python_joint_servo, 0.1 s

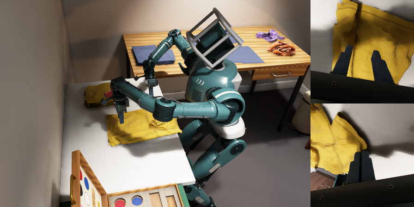R joints 107 90 -125 134 105 -54 -147, 290 -231 23, 1 55 -83, 0 -83 -55, 2. L joints 103 8 -102 72 104 -88 -115, 510 14 108, -1 8 -100, 6 -100 -8, 37. Torso joints 301. Base. Camera 617 1120 1100, -20 -76 -63, -97 22 4
right.servo_j([1.864, 1.564, -2.188, 2.332, 1.830, -0.950, -2.559])
right.gripper.move(0.002)
left.servo_j([1.793, 0.139, -1.784, 1.255, 1.807, -1.543, -2.005])
left.gripper.move(0.037)
torso.move(0.301)
base.move(0.000, 0.000, 0.000)

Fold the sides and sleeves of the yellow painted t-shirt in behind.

right.servo_j([1.863, 1.565, -2.188, 2.332, 1.831, -0.950, -2.560])
right.gripper.move(0.001)
left.servo_j([1.801, 0.186, -1.772, 1.398, 1.802, -1.527, -1.910])
